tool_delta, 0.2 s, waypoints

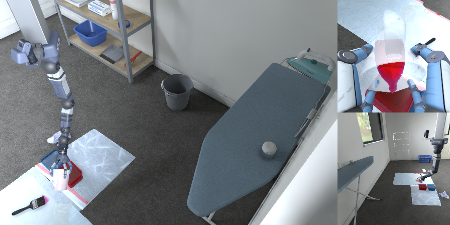R -792 1771 950, -14 74 -66, -69 40 60, 115, tips 0 -69 146, 62 -2 146, 0 62 147, -63 -2 146. Base. Camera 1994, 0 76 65, 100 1 0

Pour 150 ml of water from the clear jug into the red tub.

R498502500504503501485t501544494i444491482m495452489r554500486 B500500500
